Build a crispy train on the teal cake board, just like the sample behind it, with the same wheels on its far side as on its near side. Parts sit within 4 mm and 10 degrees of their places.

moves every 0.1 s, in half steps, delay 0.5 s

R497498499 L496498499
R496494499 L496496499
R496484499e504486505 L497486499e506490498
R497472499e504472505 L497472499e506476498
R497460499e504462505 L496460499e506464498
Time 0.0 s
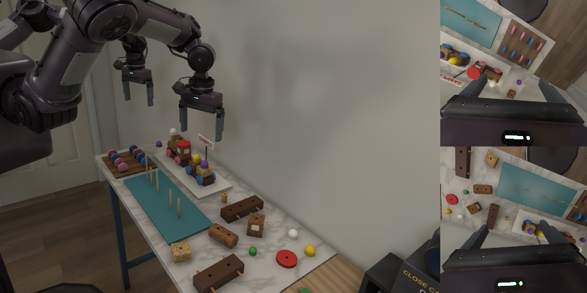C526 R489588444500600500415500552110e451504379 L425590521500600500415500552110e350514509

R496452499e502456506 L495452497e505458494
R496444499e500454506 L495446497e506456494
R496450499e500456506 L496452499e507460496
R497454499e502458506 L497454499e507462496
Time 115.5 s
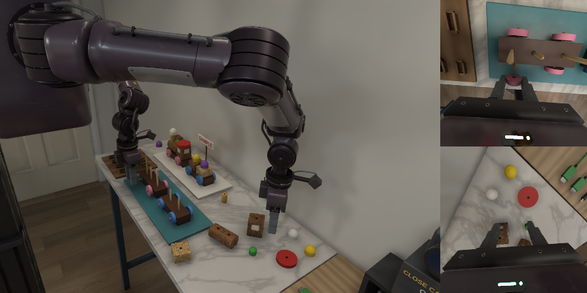C526 R541635406500600500479500402057e511521353 L428645468500600500558500418032e401537527

L509498508
L509498508
L507500508
L504500505
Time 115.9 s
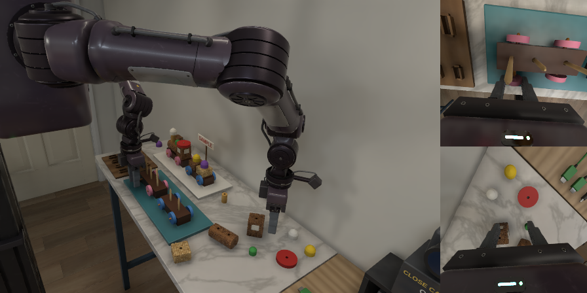C526 R541635406500600500479500402057e511521353 L430648470499600500558500419032e402538526

hold
hold
hold
hold
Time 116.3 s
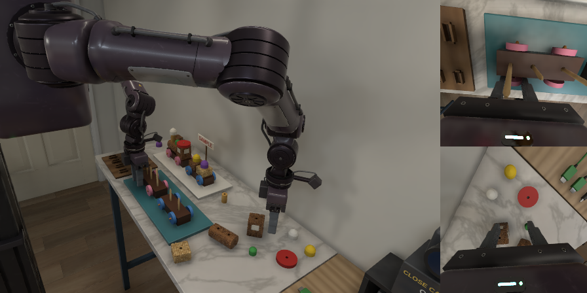C526 R541635406500600500479500402057e511521353 L432648471499600500558500419032e402538526

hold
L496500501
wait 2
L497498499
hold
R495496504
R488496510
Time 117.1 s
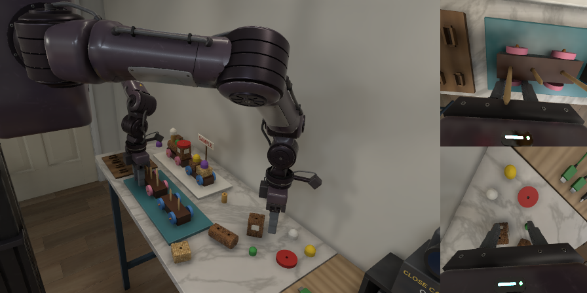C526 R541635406500600500479500402057e511521353 L433648472499600500558500419032e402537526

R480494523
R470494539
R466494546
R466496546
R475502533
R486510515
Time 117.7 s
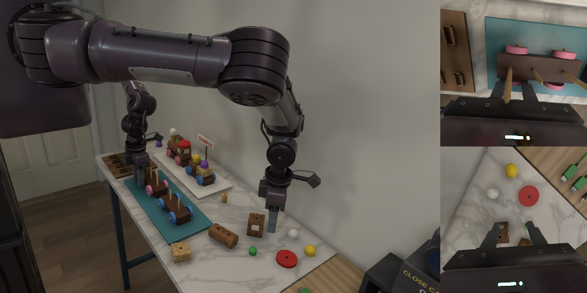C526 R540634407500600500479500402057e511521353 L433648472499600500558500419032e402537526

R495510504
R498504501
hold
hold
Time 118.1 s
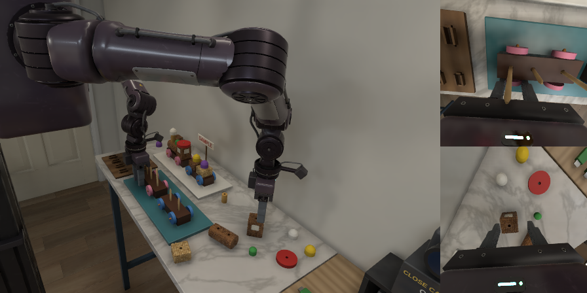C526 R533634416500600500479500402057e512522358 L433648472499600500558500419032e402537526

R498512501502500499497 L498500501499500498518
R498526501502500499496
R497536499
R499538498
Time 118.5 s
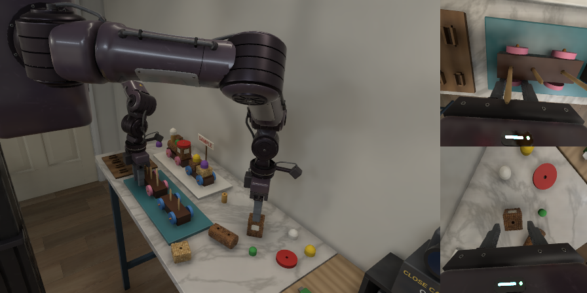C526 R532636418500600499479499402057e512523361 L433648472499600500558500419032e402537526

R497536499
R498528501501500497497
R497516499
R497502499500500500497
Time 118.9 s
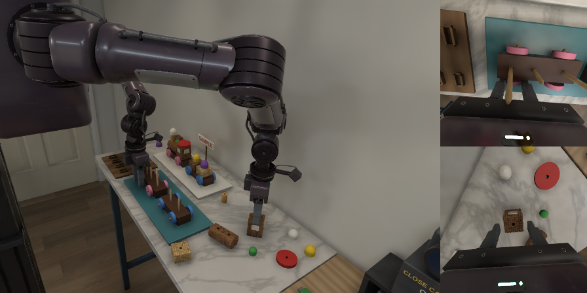C526 R532639418500600500479500402057e512525361 L433648472500600499558500419032e402537526

hold
R498498501500500500497
Re501498510
hold
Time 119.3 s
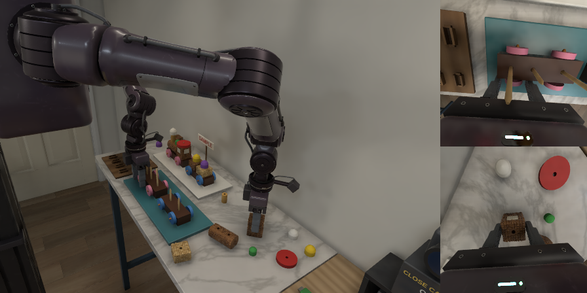C526 R532647418500600500479501402050e512529364 L433648472500600499558500419050e402537526

hold
hold
hold
R497486499 L497486499502500499500e508486500
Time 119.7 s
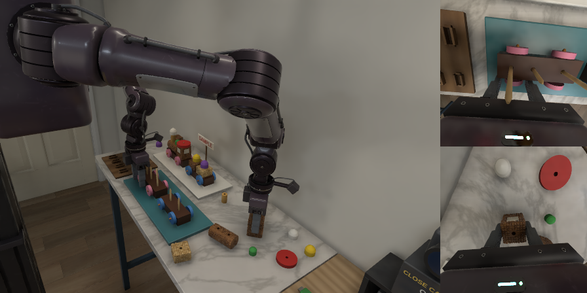C526 R532647418500600500479500402046e512530364 L433648472500600500558500419050e402537526

R497470499 L496470499
R500452500 L495450497
R496442499500502500500 L495436497
R485448507500510500500 L496434499500496500500
R469462514500520500500 L494442502500492500500
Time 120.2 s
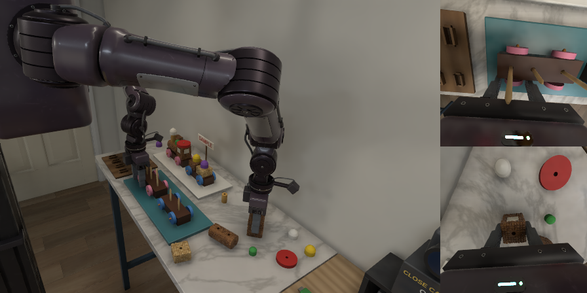C526 R532647418500600500479500402046e512529364 L433648472500600499558500419050e402538527

R446464527500524500500 L497442509500482500500
R424462540500524500500 L500442519500472500509
R412462546500522500500e503494530 L500448534500466500500
R408464547500520500500e503492537 L498458547500464500500
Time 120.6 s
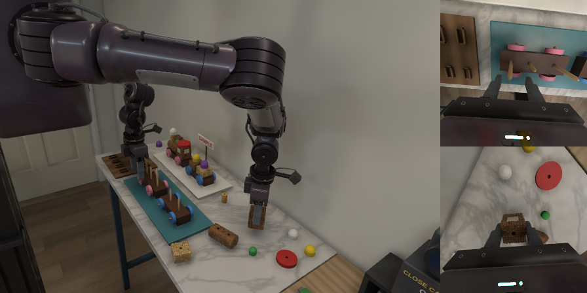C526 R532638419500600501479501402046e512524361 L433638472500600500558500419050e401531528

R408468547500518500500e502496541 L500468561500464500500
R408470547500516500500e501500550 L502476573500464500500
R408472547500516500500 L502486581500464500500
R408474547500518500500 L502496587500464500500
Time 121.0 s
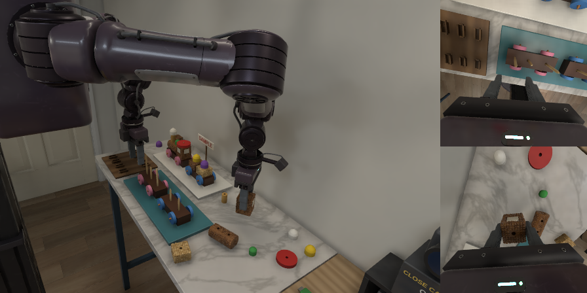C526 R521630424500600501463501407046e512522360 L432625474501600500569500427050e397525530

R408476547501518502500 L504504593500464500500e453496502
R408476547501516502500e487490579 L503508599500464500500e463494501
R408478547500516500500e481480588 L503514599500464500500
R408478547500518500500e471476590 L503520599500464500500
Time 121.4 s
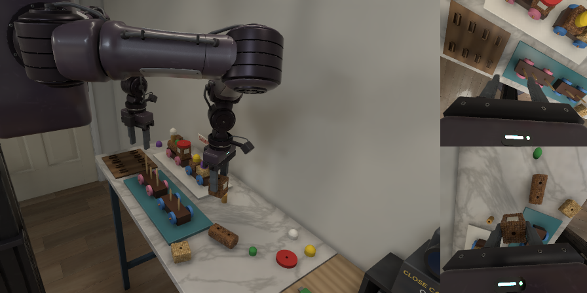C526 R501623435501600501450501413046e512521369 L433618487501600500586500449059e384520534

R408482547501520502500e463476591 L503526599500464500500
R409486545501522502500e461488583 L503526597502464499500
R423494536501526502500e458490574 L504528593502464499500
R441504527500526500500e465496557 L504532587502464499500
